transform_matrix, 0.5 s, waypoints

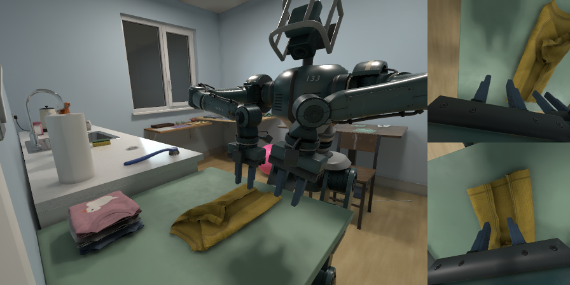R 418 -15 908, 0 -9 -100, -1 100 -9, 36. L 464 151 936, 0 -21 -98, 1 -98 21, 34. Base. Camera 897 369 1182, -66 -71 -23, -72 69 -5
right matrix: -1.000 -0.012 0.005 0.418 -0.012 0.996 -0.088 -0.015 -0.004 -0.088 -0.996 0.908; gripper: 0.036
left matrix: 1.000 0.012 -0.002 0.464 0.011 -0.978 -0.209 0.151 -0.005 0.209 -0.978 0.936; gripper: 0.034
base: 0.000 0.000 0.000

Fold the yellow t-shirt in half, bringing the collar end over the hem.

right matrix: -1.000 -0.014 -0.004 0.528 -0.015 0.966 0.259 -0.116 0.000 0.259 -0.966 0.928
left matrix: 1.000 0.012 -0.004 0.542 0.011 -0.982 -0.191 0.104 -0.006 0.191 -0.982 0.922
